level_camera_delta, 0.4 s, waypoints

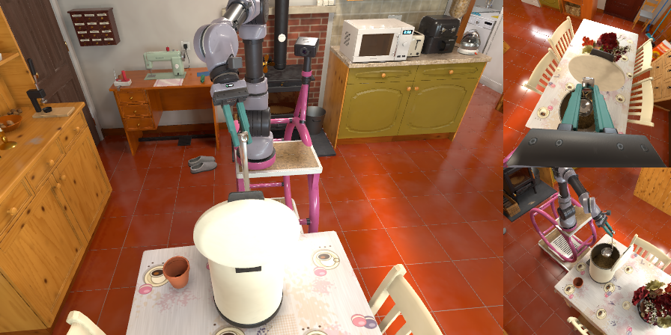R -29 367 609, 25 72 -65, -93 0 -36, 19. Camera 1793, -1 59 81, 100 2 0

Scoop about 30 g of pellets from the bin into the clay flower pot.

R498520506497500499491
